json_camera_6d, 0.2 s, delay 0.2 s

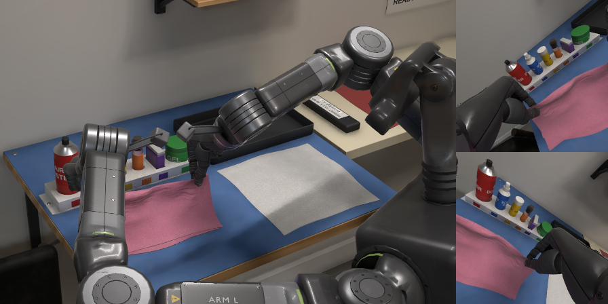R -60 48 1406, -14 83 54, -46 -54 70, 0, tips 15 41 126, 16 54 126, 6 45 63, -10 43 56, -22 42 51. L -229 89 1323, -1 80 60, 47 53 -70, 0, tips 15 -38 126, 16 -52 126, 6 -45 63, -10 -43 56, -22 -42 51. Base. Camera 880, 5 -85 -53
{"right": {"position": [-0.060, 0.048, 1.406], "rotation": [-0.875, 0.149, -0.461, -0.463, -0.537, 0.705], "gripper": 0.000, "thumb": [0.015, 0.041, 0.126], "index": [0.016, 0.054, 0.126], "middle": [0.006, 0.045, 0.063], "ring": [-0.010, 0.043, 0.056], "little": [-0.022, 0.042, 0.051]}, "left": {"position": [-0.229, 0.089, 1.323], "rotation": [0.883, -0.276, 0.380, 0.469, 0.534, -0.703], "gripper": 0.000, "thumb": [0.015, -0.038, 0.126], "index": [0.016, -0.052, 0.126], "middle": [0.006, -0.045, 0.063], "ring": [-0.010, -0.043, 0.056], "little": [-0.022, -0.042, 0.051]}, "base": [0.000, 0.000, 0.000]}

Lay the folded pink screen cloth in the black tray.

{"right": {"position": [-0.056, 0.004, 1.376], "rotation": [-0.849, 0.170, -0.500, -0.490, -0.606, 0.627], "gripper": 0.000, "thumb": [0.017, 0.064, 0.117], "index": [0.021, 0.031, 0.117], "middle": [0.007, 0.044, 0.063], "ring": [-0.010, 0.043, 0.056], "little": [-0.021, 0.042, 0.051]}, "left": {"position": [-0.219, 0.049, 1.287], "rotation": [0.853, -0.301, 0.425, 0.517, 0.597, -0.614], "gripper": 0.000, "thumb": [0.017, -0.060, 0.118], "index": [0.020, -0.032, 0.118], "middle": [0.007, -0.045, 0.063], "ring": [-0.010, -0.043, 0.056], "little": [-0.021, -0.042, 0.051]}, "base": [0.000, 0.000, 0.000]}
